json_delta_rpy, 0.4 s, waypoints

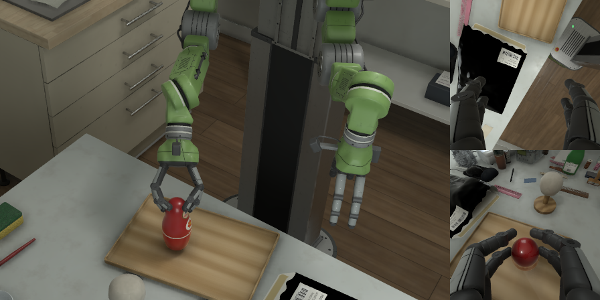R 510 75 145, 56 43 -70, 61 -79 0, 20, tips 18 -20 144, 18 16 143, -18 29 146, -18 -29 146. L 355 391 259, 5 -2 -100, -86 -50 -4, 126, tips 18 74 147, 18 -74 147, -18 -74 147, -18 74 147. Base. Camera 1352 777 1247, -63 -43 -65, -60 80 5

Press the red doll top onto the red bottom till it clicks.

{"right": {"position": {"x": -0.4, "y": 0.4, "z": -5.5}, "rotation": {"roll": 0.3, "pitch": -0.1, "yaw": 0.7}, "grip": 0.15, "index": {"index_x": 0.0, "index_y": 0.3, "index_z": 0.3}, "middle": {"middle_x": 0.0, "middle_y": -14.2, "middle_z": -3.2}, "ring": {"ring_x": 0.0, "ring_y": 14.2, "ring_z": -3.3}}, "left": {"position": {"x": -1.0, "y": -0.2, "z": 0.4}, "rotation": {"roll": 0.0, "pitch": -0.1, "yaw": 0.0}}, "base": {"forward": -0.1, "left": -0.2, "turn_left": 0.0}}
